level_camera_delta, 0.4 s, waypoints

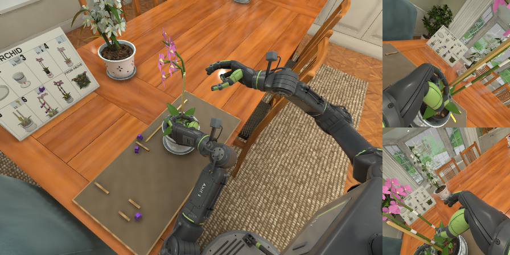R 104 477 567, -91 39 -13, -14 -1 99, 68, tips 15 5 125, 24 88 125, 6 88 125, -10 40 66, -21 39 60. L 7 584 490, -8 27 96, 99 -7 10, 0, tips 18 -37 106, 19 -54 109, 6 -45 63, -10 -43 56, -22 -38 54. Base. Camera 1573, 6 80 60, 100 -7 0

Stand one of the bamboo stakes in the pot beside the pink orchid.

R500500500500500500501t500500499i500501500r500500500l500500500 L500510500489500500500t501497498i500503498m500500500r500500500l501499500 B500500500
